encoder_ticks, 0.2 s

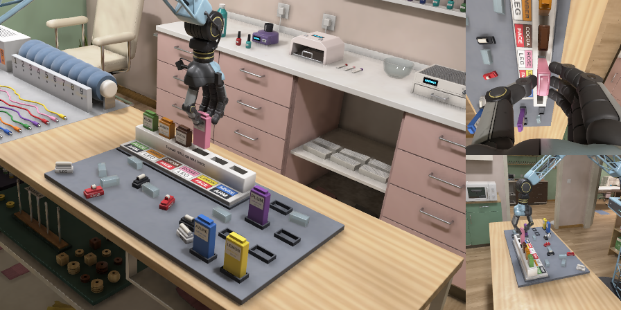R joints -11 52 14 80 -16 46 8, 818 273 1046, 5 2 -100, 92 38 6, 19, tips 0 -22 175, 30 18 178, 0 20 178, -30 19 177. Torso joints 679. Camera 172 -1129 1692, 43 79 -44, 89 -44 8
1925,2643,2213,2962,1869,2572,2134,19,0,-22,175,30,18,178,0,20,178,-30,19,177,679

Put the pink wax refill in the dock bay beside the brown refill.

1924,2648,2211,2960,1869,2569,2134,4,0,-9,171,30,12,176,0,10,175,-30,13,176,679
